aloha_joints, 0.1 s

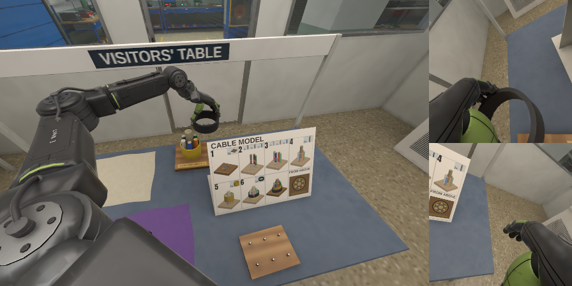R joints 116 86 -94 125 86 -75 30, 404 -336 1140, 0 0 -100, 98 17 0, 96, tips 15 -21 118, 21 115 119, 4 115 121, -12 116 117, -28 110 98. L joints 88 65 -87 87 93 -55 -6, 558 349 1035, -1 0 -100, -89 45 1, 96, tips 15 20 118, 21 -109 123, 4 -107 124, -12 -102 122, -28 -102 103. Torso joints 473. Base. Head 30 45. Camera 93 41 1444, 61 35 -71, 50 -87 0
[1.529, 1.137, -1.511, 1.514, 1.624, -0.956, -0.112, 1.00, 0.015, 0.020, 0.118, 0.021, -0.109, 0.123, 0.004, -0.107, 0.124, -0.012, -0.102, 0.122, -0.028, -0.102, 0.103, 2.020, 1.509, -1.638, 2.177, 1.497, -1.305, 0.524, 1.00, 0.015, -0.021, 0.118, 0.021, 0.115, 0.119, 0.004, 0.115, 0.121, -0.012, 0.116, 0.117, -0.028, 0.110, 0.098, 0.473, 0.000, 0.000, 0.000, 0.523, 0.785]

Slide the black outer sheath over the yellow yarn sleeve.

[1.519, 1.229, -1.503, 1.574, 1.611, -0.954, -0.090, 1.00, 0.014, 0.014, 0.120, 0.020, -0.096, 0.127, 0.004, -0.103, 0.125, -0.012, -0.101, 0.123, -0.028, -0.103, 0.103, 2.019, 1.509, -1.638, 2.177, 1.496, -1.305, 0.524, 1.00, 0.015, -0.020, 0.118, 0.021, 0.115, 0.119, 0.004, 0.115, 0.121, -0.012, 0.116, 0.117, -0.028, 0.113, 0.096, 0.473, 0.000, 0.000, 0.000, 0.522, 0.785]
